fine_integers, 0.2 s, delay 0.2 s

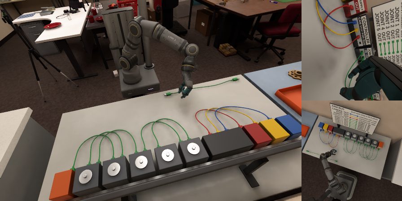R 458 231 85, 0 -50 -87, 100 0 1, 15, tips 13 20 105, 13 58 106, 5 36 62. Base. Camera 951 4 611, -68 9 -72, 22 97 -9
45811,23137,8513,19336,19215,-5080,1512,1267,1975,10452,1316,5849,10562,547,3645,6185,0,0,0

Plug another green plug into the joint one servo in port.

45600,23134,8615,19327,19207,-5073,1546,1317,1954,10454,1308,5850,10563,545,3621,6121,-8454,-2779,-3
